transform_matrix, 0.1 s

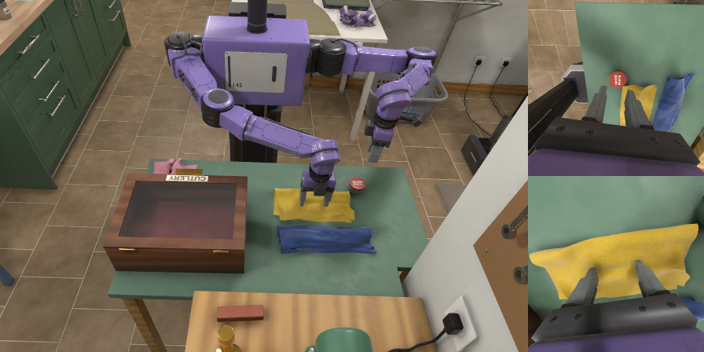R 459 199 20, 0 0 -100, -1 100 0, 67. L 382 367 160, 0 0 -100, 99 -17 0, 34. Base. Camera 1200 9 931, -68 2 -73, -1 100 4
right matrix: -1.000 -0.012 -0.003 0.459 -0.012 1.000 0.000 0.199 0.003 0.000 -1.000 0.020; gripper: 0.067
left matrix: 0.172 0.985 -0.004 0.382 0.985 -0.172 -0.002 0.367 -0.003 -0.003 -1.000 0.160; gripper: 0.034
base: 0.000 0.000 0.000

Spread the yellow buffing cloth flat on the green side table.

right gripper: 0.070
